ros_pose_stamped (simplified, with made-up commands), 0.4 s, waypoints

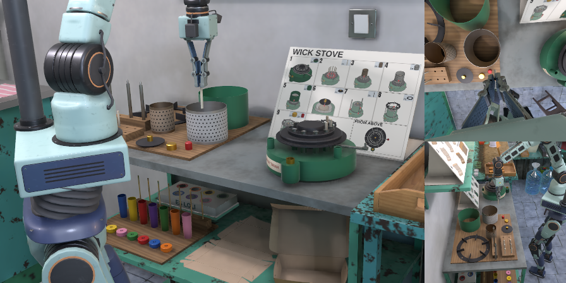R 386 344 1073, -1 0 -100, 74 -67 -1, 5. Base. Camera -43 -1182 1408, 27 91 -31, 95 -30 -5
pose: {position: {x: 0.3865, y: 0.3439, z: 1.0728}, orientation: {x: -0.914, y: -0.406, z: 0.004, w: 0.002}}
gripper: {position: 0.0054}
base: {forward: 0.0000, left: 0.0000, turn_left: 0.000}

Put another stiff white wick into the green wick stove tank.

pose: {position: {x: 0.5001, y: 0.2411, z: 1.0830}, orientation: {x: -0.909, y: -0.417, z: 0.001, w: 0.002}}
gripper: {position: 0.0000}
